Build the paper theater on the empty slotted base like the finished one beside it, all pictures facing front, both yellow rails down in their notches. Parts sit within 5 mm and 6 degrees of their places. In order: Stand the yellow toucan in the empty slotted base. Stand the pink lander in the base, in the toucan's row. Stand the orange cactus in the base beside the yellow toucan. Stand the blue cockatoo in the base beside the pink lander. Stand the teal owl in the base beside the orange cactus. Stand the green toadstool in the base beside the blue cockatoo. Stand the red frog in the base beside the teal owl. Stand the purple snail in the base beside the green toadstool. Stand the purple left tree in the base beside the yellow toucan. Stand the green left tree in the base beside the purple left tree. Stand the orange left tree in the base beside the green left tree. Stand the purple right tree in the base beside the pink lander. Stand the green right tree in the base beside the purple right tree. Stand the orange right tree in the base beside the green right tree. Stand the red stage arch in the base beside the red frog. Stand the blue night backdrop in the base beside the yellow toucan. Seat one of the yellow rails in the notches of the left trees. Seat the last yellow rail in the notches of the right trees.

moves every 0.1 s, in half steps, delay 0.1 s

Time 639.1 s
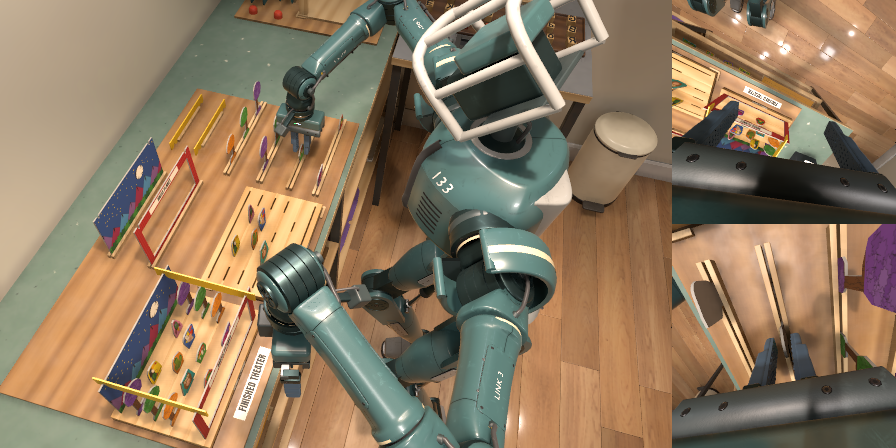C555 R484751488499600500403500526019e539672534 L492685324500600500500500400110e542660276

hold
hold
hold
R500496500
R499476498
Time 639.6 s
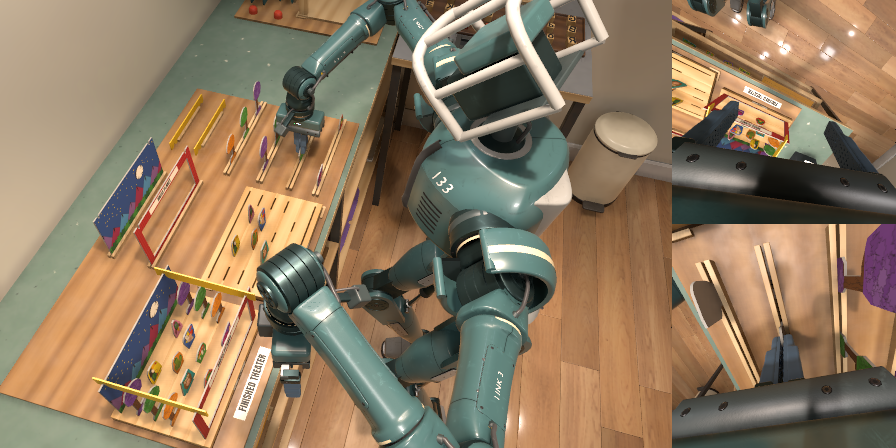C555 R484751488499600500403499526002e539672534 L492685324500600500500500400110e542660276

R499456491
R494458470
R488470447
R482482420e433476466
R479486401e416472451
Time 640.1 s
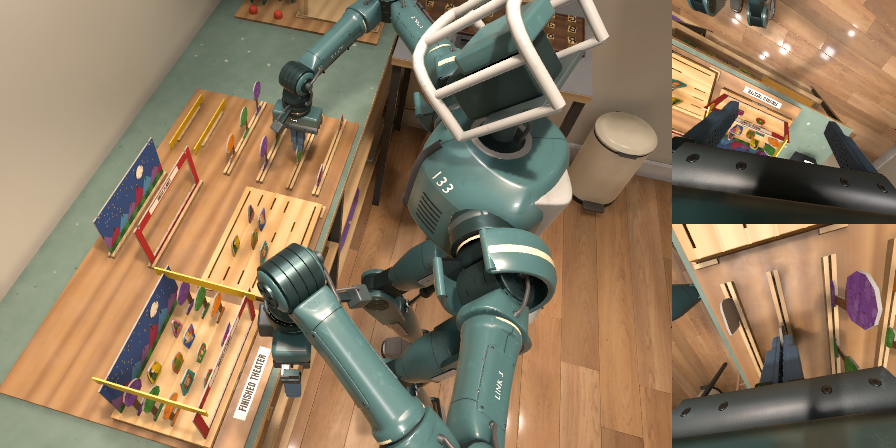C555 R482742480500600500403500526002e536670533 L492685324500600500500500400110e542660276

R477488395e416474444
R479490394
R477490392
R477488392
R477490392
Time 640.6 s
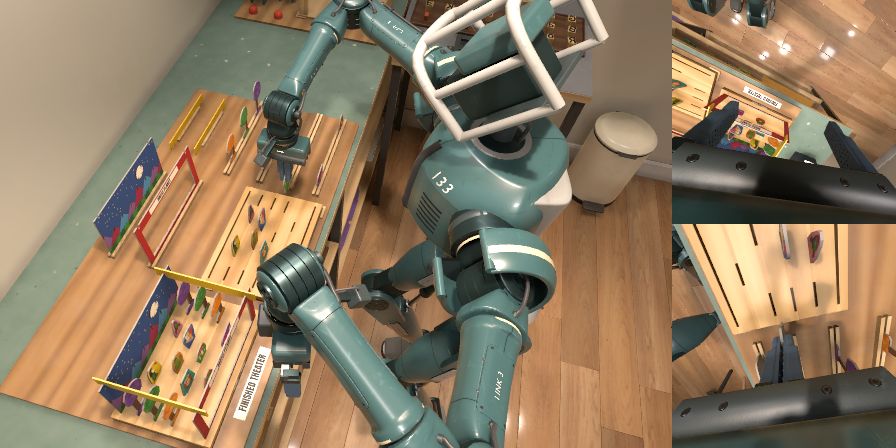C555 R477739454500600500403500526002e513664517 L492685324500600500500500400110e542660276

R477494395e440492415
R478498399e448492412
R481504411
R488518440
R493528468
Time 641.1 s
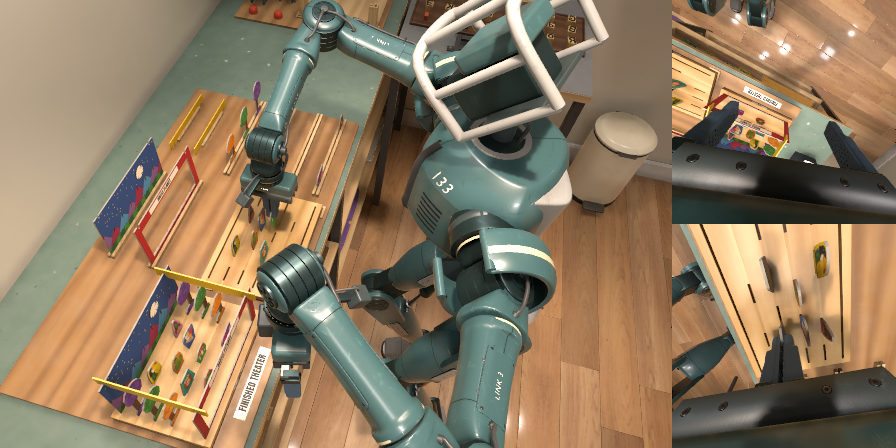C555 R471739424500600500403500526002e497663494 L492685324500600500500500400110e542660276

R497524488
R501514497
R500506500
hold
hold
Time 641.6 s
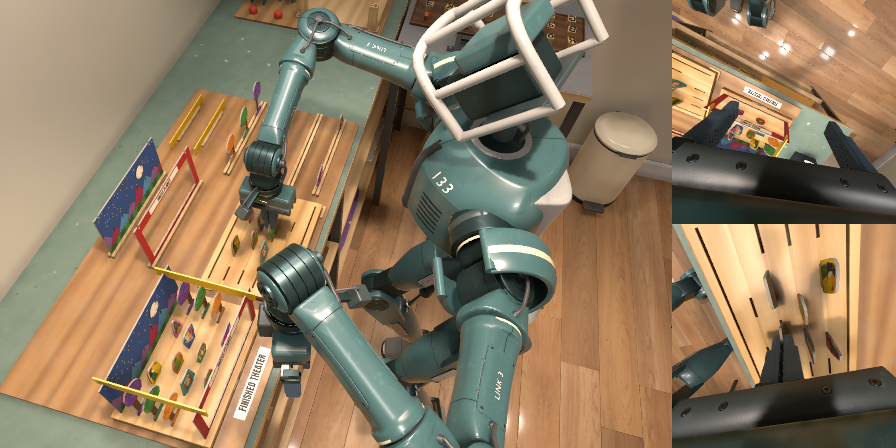C555 R471743422500600499403500526002e495665489 L492685324500600500500500400110e542660276

hold
R501502502
R503506501
R504510499
R504512499
R502512499
R500512500
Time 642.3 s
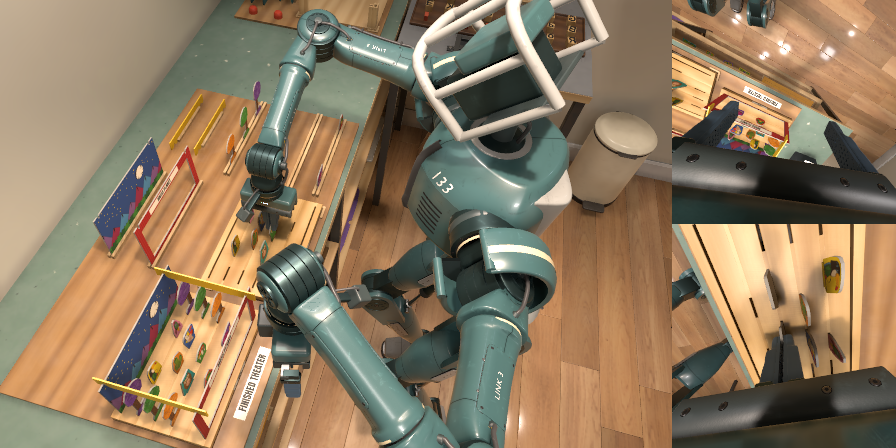C555 R471745422500600500403500526002e495666489 L492685324500600500500500400110e542660276

R500510500
R500512500
R500512500
R500510500
hold
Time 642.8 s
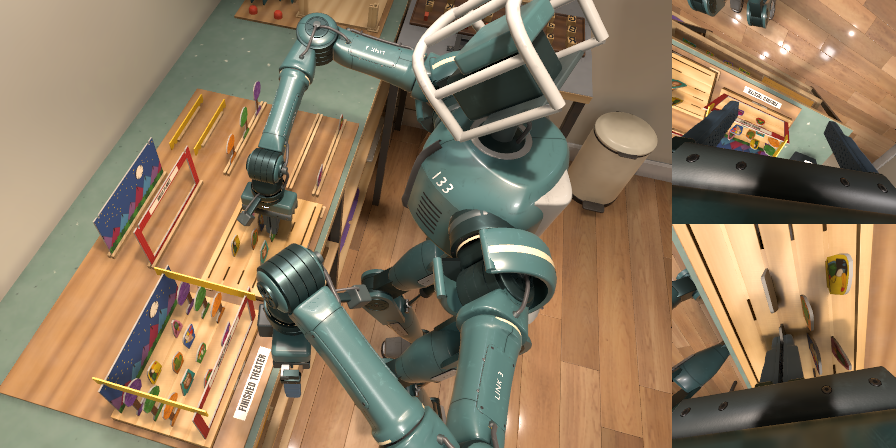C555 R471748422500600500403500526002e495668489 L492685324500600500500500400110e542660276

hold
hold
R500500500500500500517
hold
hold
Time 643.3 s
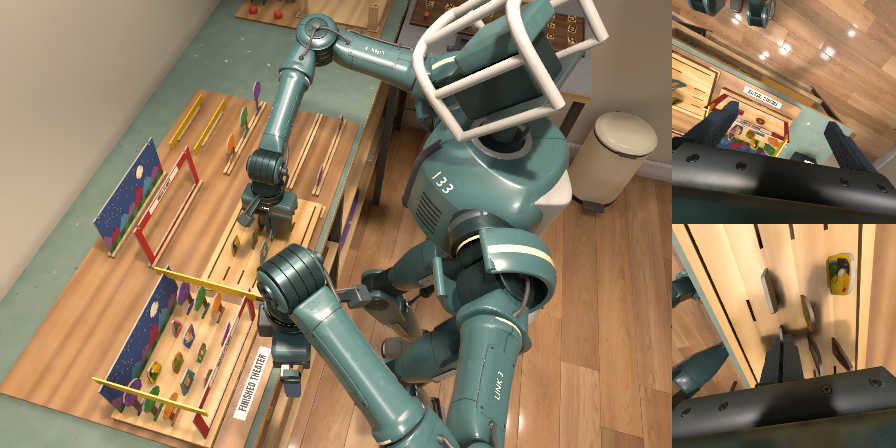C555 R471749422500600500403500526002e495668489 L492685324500600500500500400110e542660276

hold
hold
hold
R501490502
R502468506
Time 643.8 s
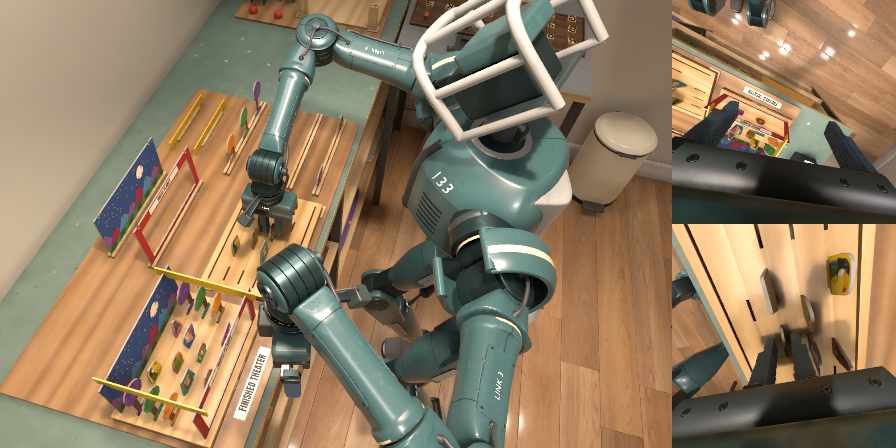C555 R471749422500600500403500526019e495668489 L492685324500600500500500400110e542660276

R506456520
R520468547
R529486572
R536498592
R541502600e561492589
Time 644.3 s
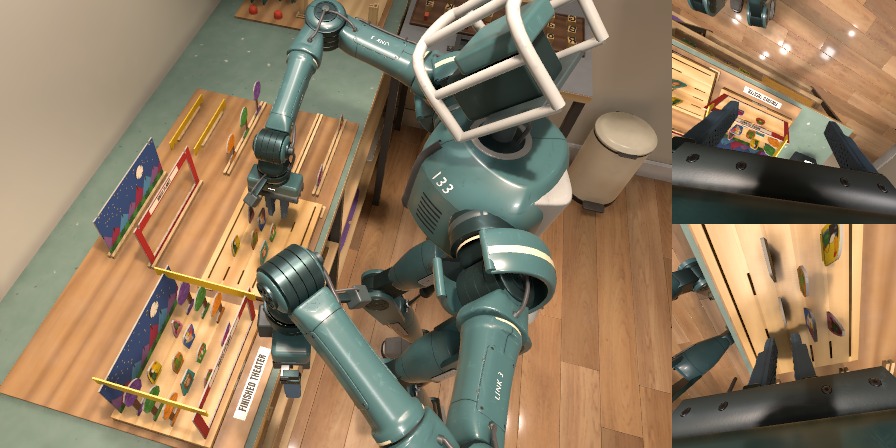C555 R475742431499600499403500526019e500664499 L492685324500600500500500400110e542660276

R544500603
R542500602
R544502603
R542502605
R542502605
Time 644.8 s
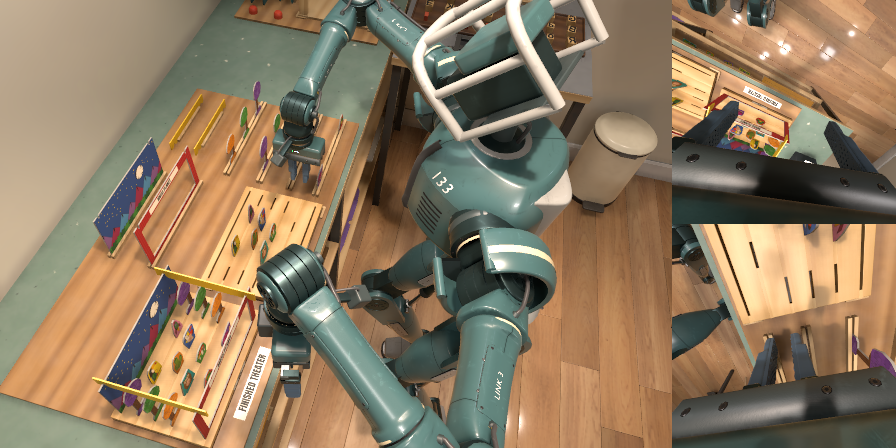C555 R486742459499600499403499526019e520665523 L492685324500600500500500400110e542660276

R542502602
R544502603
R542502605
R542502605
R541502603
